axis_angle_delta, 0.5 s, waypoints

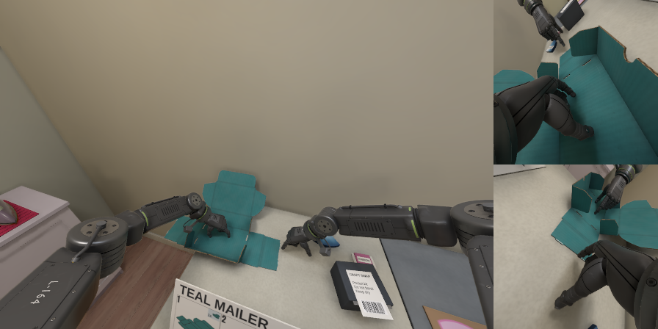R 456 -228 837, -8 -15 -99, 44 88 -17, 58, tips 13 -8 104, 13 90 104, 6 36 62, -8 33 54, -18 32 49. L 563 64 814, 0 0 -100, 13 99 0, 44, tips 14 -1 104, 13 -78 105, 5 -37 62, -8 -33 55, -18 -33 50. Base. Camera 139 -10 1451, 83 -8 -55, -10 -100 0

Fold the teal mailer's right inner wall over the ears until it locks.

right position: 0.4 0.9 -0.3; rotation: 0.89 -0.45 0.00 1.9; gripper: 4.2; thumb: -0.1 1.1 -0.5; index: -0.1 -1.5 -0.7; middle: 0.0 0.1 0.1; ring: 0.0 0.0 0.0; little: 0.0 0.0 0.1
left position: 0.0 0.2 -0.9; rotation: 0.99 0.01 0.13 1.1; gripper: 4.2; thumb: 0.2 0.0 0.0; index: -0.1 0.4 0.1; middle: 0.0 0.0 0.0; ring: 0.0 0.0 0.0; little: 0.0 0.0 -0.1
base: 0.0 0.0 0.0
